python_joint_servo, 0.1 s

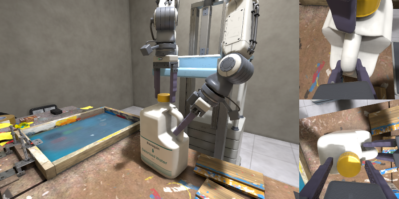R joints -29 46 79 0 55 -135, 735 65 266, 0 0 -100, 27 96 0, 66. L joints 10 54 100 58 42 -140, 745 129 164, 10 -56 -82, -98 -18 0, 24. Torso joints 767. Camera 1149 325 381, -76 -60 -25, -62 79 -1
right.servo_j([-0.503, 0.807, 1.380, 0.000, 0.959, -2.364])
right.gripper.move(0.066)
left.servo_j([0.182, 0.947, 1.743, 1.015, 0.741, -2.440])
left.gripper.move(0.024)
torso.move(0.767)

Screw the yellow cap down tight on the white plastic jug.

right.servo_j([-0.503, 0.806, 1.380, -0.001, 0.959, -2.403])
right.gripper.move(0.041)
left.servo_j([0.181, 0.947, 1.744, 1.015, 0.740, -2.441])
left.gripper.move(0.022)
